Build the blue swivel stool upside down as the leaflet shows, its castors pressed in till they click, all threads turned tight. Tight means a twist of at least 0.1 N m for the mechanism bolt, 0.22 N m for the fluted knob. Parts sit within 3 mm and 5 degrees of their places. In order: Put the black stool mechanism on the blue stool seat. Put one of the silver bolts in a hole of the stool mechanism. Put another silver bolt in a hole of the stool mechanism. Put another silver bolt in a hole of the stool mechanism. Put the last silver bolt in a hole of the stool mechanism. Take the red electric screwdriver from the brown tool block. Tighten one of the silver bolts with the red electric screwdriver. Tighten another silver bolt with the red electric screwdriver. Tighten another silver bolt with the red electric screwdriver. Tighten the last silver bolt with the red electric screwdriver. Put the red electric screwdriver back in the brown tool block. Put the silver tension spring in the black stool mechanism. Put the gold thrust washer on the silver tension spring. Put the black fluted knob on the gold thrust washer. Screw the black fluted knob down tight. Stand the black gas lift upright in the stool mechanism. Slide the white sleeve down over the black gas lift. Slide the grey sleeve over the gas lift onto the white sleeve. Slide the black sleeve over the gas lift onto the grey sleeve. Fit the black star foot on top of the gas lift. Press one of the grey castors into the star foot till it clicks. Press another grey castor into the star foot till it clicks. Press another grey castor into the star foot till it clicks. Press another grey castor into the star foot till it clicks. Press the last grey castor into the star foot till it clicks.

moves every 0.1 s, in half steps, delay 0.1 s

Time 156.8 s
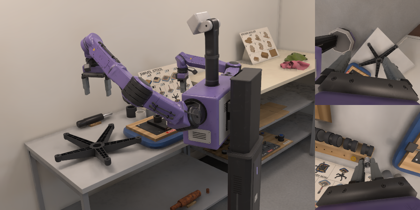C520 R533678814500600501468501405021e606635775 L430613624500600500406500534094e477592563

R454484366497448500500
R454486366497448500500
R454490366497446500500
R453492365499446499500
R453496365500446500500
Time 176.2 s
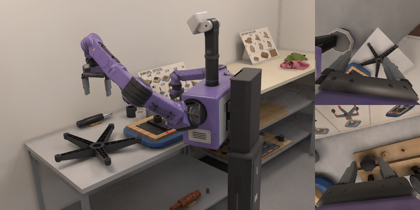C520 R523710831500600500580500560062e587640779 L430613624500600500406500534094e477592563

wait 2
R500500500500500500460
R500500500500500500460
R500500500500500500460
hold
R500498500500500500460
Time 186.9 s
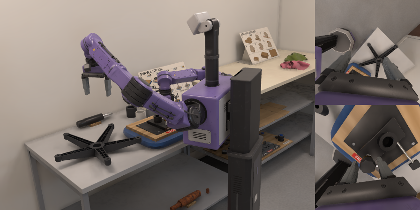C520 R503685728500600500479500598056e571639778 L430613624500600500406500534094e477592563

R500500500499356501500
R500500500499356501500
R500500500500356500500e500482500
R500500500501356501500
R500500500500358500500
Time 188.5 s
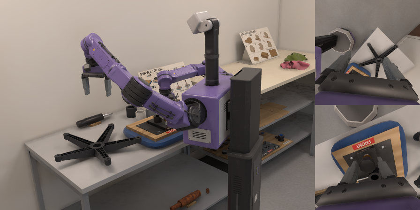C520 R503684728500600500414500449056e571630778 L430613624500600500406500534094e477592563

R500500500500500500490
R500500500500510500490
R500500500500552500490e501512501
R500500500500598500500
R500500500500632500500
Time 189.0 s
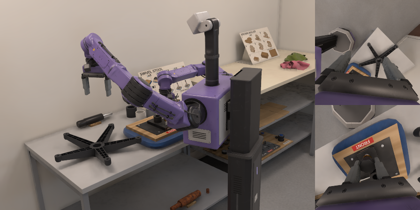C520 R503684728500600500410500456042e571631778 L430613624500600500406500534094e477592563

R500500500500642500500e499522501
R500502500499646499500
R500500500499646499500
R500500500499646499500
R500500500499646499500e497526497
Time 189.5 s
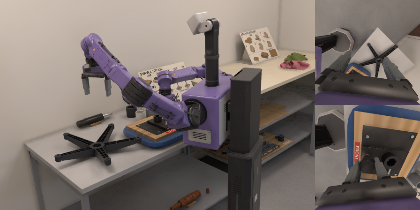C520 R503685728500600500421500561042e571635778 L430613624500600500406500534094e477592563

R500500500499646499500
R500500500499646499500
R501500499499646499500
R501500499499646499500e499530499
R501500499499646499500
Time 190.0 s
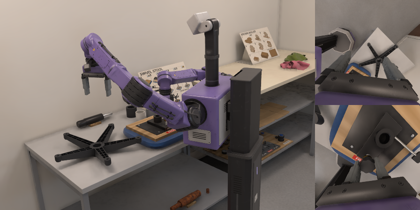C520 R503685728500600500505500600042e570640778 L430613624500600500406500534094e477593563

R501500499497646500500
R501502499497646500500
R501502499497646500500
R501502499499646501500e495532493
R501502499499646501500
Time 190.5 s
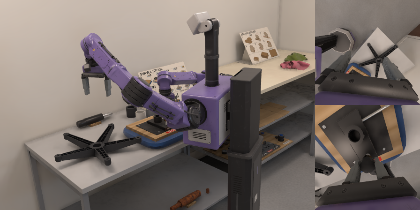C520 R503685728500600500594500533042e570645777 L430613624500600500406500534094e477592563

R500502497499646501500
R500502497499646501500
R499502499499646501500e494540489
R499500499499646501500
R499500499500646500500
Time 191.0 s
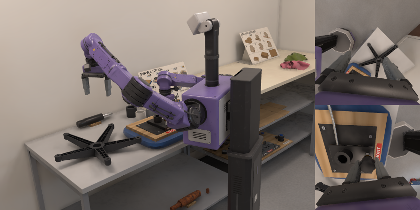C520 R503685728500600500574500433042e569652776 L430613624500600500406500534094e477593563

R500502500500646500500
R500502500500646500500
R500502500500636500500
R499502499499594501500
R499502499499548501500
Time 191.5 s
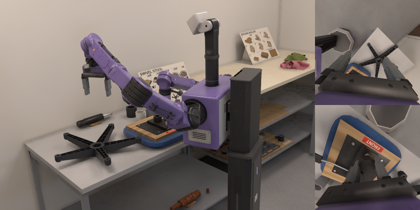C520 R503685728500600500479500402042e568661773 L430613624500600500406500534094e477593563

hold
hold
R499500499500500500500
hold
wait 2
R500500500500498500514
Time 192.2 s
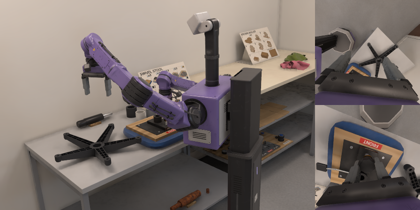C520 R503685728500600500466500406042e567664771 L430613624500600500406500534094e477593563

hold
hold
hold
R500500500500490500500
R500500500500448500500
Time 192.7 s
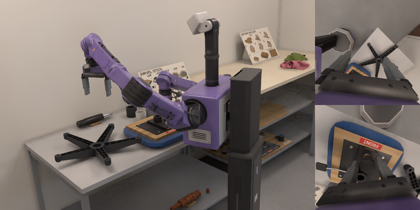C520 R503685728500600500467500406056e567664771 L430613624500600500406500534094e477593563

R500500500500404500500
R500500500499370501500
R500500500499360501500e512448519
R500500500499358501500
R500500500501358501500
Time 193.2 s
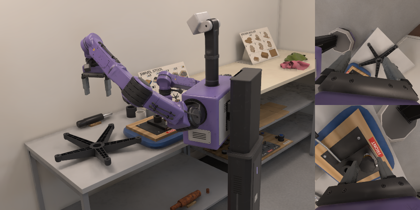C520 R503685728500600500541500409056e568659773 L430613624500600500406500534094e477593563

R501500499500356500500
R500498500500356500500
R500498500500356500500
R500500500499358501500
R500500500499358501500
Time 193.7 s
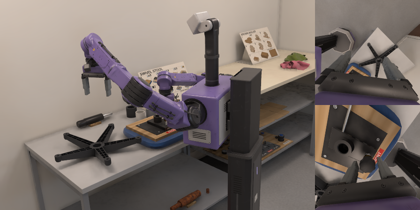C520 R503685728500600500600500491056e569649776 L430613624500600500406500534094e477592563

R500500500499358501500
R500498500500356500500e502476504
R500498500501356501500
R500500500501356501500
R500500500499356501500
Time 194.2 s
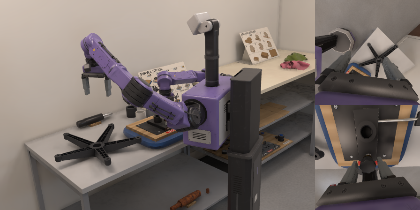C520 R503685728500600500557500582056e570643777 L430613624500600500406500534094e477593563

R500500500500356500500
R500498500500356500500e506478503
R500498500500358500500
R500500500500358500500
R500500500500358500500
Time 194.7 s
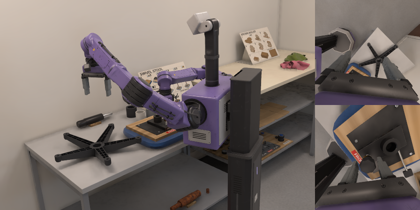C520 R503685728500600500457500590056e571637778 L430613624500600500406500534094e477593563

R500500500499356501500e503484500
R500500500499356501500
R500500500500356500500
R500500500500356500500
R500498500500366500500
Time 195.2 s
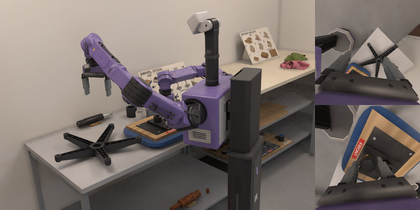C520 R503685728500600500400500507056e571633778 L430613624500600500406500534094e477592563

R500498500500408500500
hold
R500500500500486500500
hold
hold
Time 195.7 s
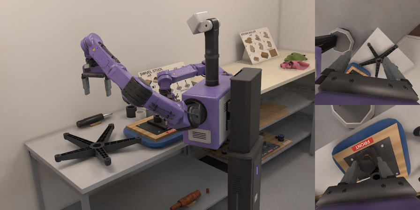C520 R503685728500600500410500457056e571630777 L430613624500600500406500534094e477592563

R500500500500500500460
R501500501500500500460
R501500501500500500460
R500500500500500500490
R500500500500512500490e503512503
R500500500500552500490
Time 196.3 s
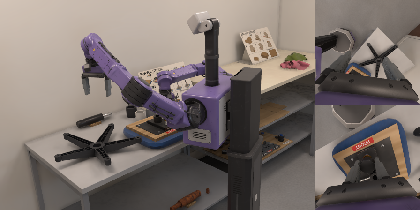C520 R503685728500600500410500457041e571630777 L430613624500600500406500534094e477592563

R500500500500596500500
R500500500500628500500
R500500500500640500500
R500500500500644500500e497522500
R500500500500644500500
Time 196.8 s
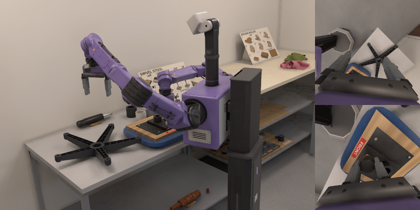C520 R503685728500600500402500520041e571633778 L430613624500600500406500534094e477592563

R500500500500644500500
R500500500500644500500
R500500500500644500500e497524500 Le501500499
R500500500499644499500
R501500499499644499500
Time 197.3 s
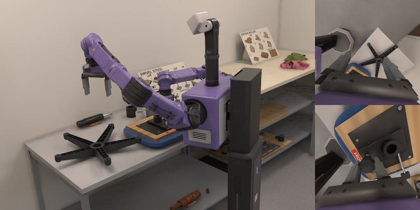C520 R503685728500600500469500595041e571637778 L430613624500600500406500534094e477592563

R501500499499644499500
R501500499499644499500e497530497
R501500499499644499500
R501500499499644499500
R501500499499644499500
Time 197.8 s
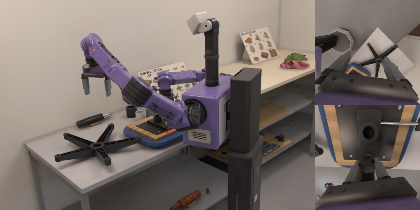C520 R503685728500600500568500573041e570643777 L430613624500600500406500534094e477592563

R501500499499644499500
R501500499500644500500e497534494
R501500499500644500500
R501500499500644500500
R500500497499644501500
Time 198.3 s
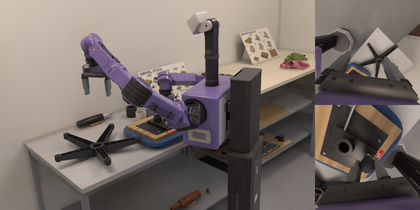C520 R503685728500600500597500477041e569649776 L430613624500600500406500534094e477592563

R500500497499644501500
R499500499499642501500
R499500499499642501500
R499500499500644500500e492548485
R499500499500634500500
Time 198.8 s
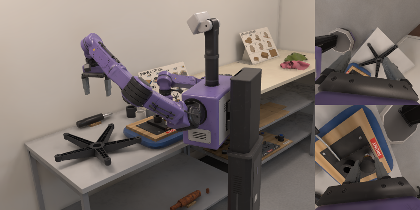C520 R503685728500600500538500407041e568656775 L430613624500600500406500534094e477592563

R499500499499594501500
R499500499499548501500
hold
hold
hold
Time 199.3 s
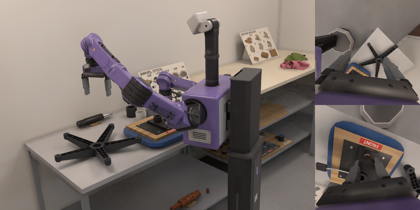C520 R503685728500600500466500406041e567664771 L430613624500600500406500534094e477592563

R499500499499500501515
hold
hold
hold
R501500501500488500500
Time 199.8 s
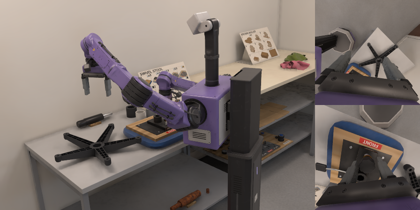C520 R503685728500600500466499406056e567665771 L430613624500600500406500534094e477592563

R501500501500448500500
R500500500500402500500
R500500500500370500500
R500500500500360500500e508444521
R500500500501358501500
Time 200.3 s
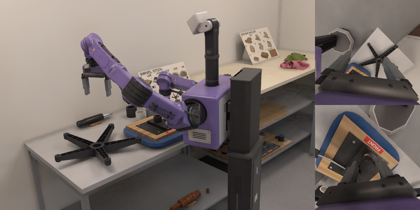C520 R503685728500600499511499401056e567662772 L430613624500600500406500534094e477592563

R500498500499358501500
R500498500499356501500
R500498500500356500500
R500500500501356501500
R500500500501358501500
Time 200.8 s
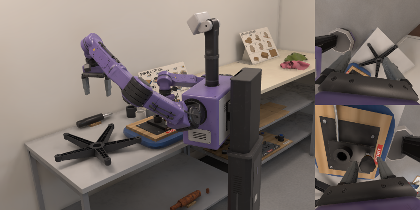C520 R503685728500600499592500460056e569651776 L430613624500600500406500534094e477592563

R500500500500358500500
R500500500500358500500
R500500500500356500500e506474505
R500498500499356501500
R500498500499356501500
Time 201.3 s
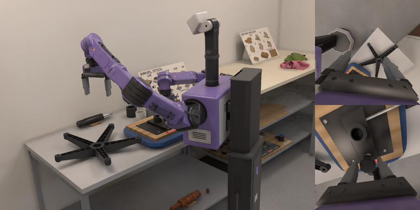C520 R503685728500600500580500560056e570644777 L430613624500600500406500534094e477592563

R500498500500358500500
R500500500500356500500e503478503
R500500500500356500500
R500500500499356501500
R500500500499356501500
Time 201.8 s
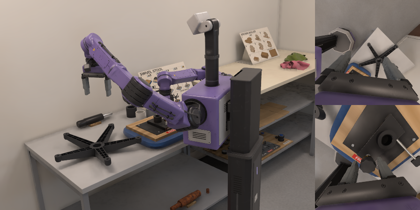C520 R503685728500600500487500599056e571638778 L430613624500600500406500534094e477593563

R501500501499358501500e503484500
R501500501501358501500
R500500500501356501500
R500500500501356501500
R500498500500356500500
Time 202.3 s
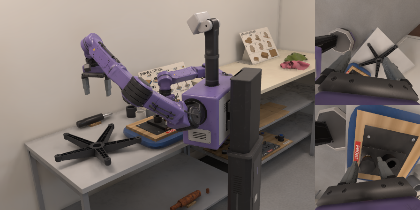C520 R503685728500600500412500547056e571634778 L430613624500600500406500534094e477592563

R500498500500368500500e503484500
R500498500500408500500
R500500500
hold
R500500500500498500500
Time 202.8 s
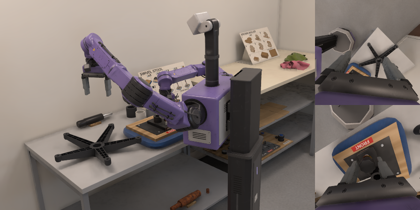C520 R503685728500600500409500458056e571631778 L430613624500600500406500534094e477593563

hold
R500500500500500500460
R500500500500500500460
R500500500500500500460
R500500500500500500490
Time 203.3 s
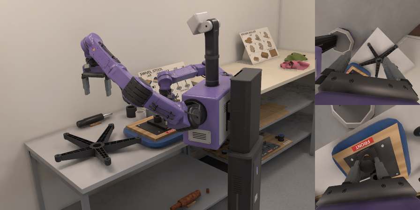C520 R503685728500600500410500457042e571631778 L430613624500600500406500534094e477593563

R500500500500510500490
R500500500500552500490
R500500500500596500500
R500500500500628500500e499520501
R500500500500640500500
R500500500499644499500
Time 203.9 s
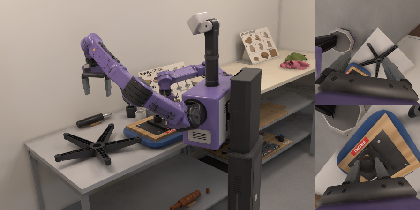C520 R503685728500600500400500499042e571632778 L430613624500600500406500534094e477592563

R500500500499644499500
R500500500499644499500e499524501
R500500500499644499500
R500500500499644499500
R501500499499644499500
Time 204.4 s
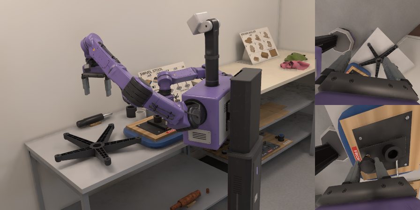C520 R503685728500600500450500587042e571637778 L430613624500600500406500534094e477593563

R501500499499644499500e499530499
R501500499499644499500
R501500499497644500500
R501500499497644500500
R501500499497644500500
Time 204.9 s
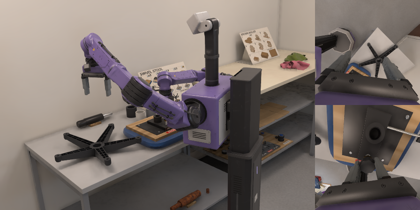C520 R503685728500600500551500586042e570642777 L430613624500600500406500534094e477592563

R501500499497644500500
R501500499499644501500e497532494
R501500499499644501500
R500500497499644501500
R500500497499642501500
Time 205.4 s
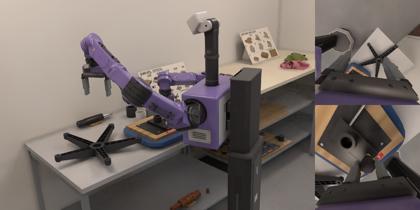C520 R503685729500600500600500498042e570648777 L430613624500600500406500534094e477592563

R500500497499642501500e495538490
R500500497499644501500
R499500499500644500500
R499500499500644500500
R499500499500644500500e492544485
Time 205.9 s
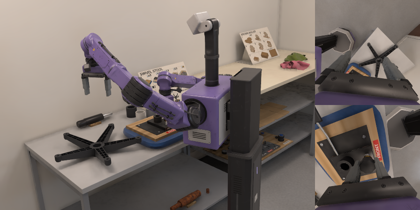C520 R503685728500600500547500412042e569655775 L430613624500600500406500534094e477592563

R499500499500632500500
R499500499499592501500
R499500499499548501500
hold
hold
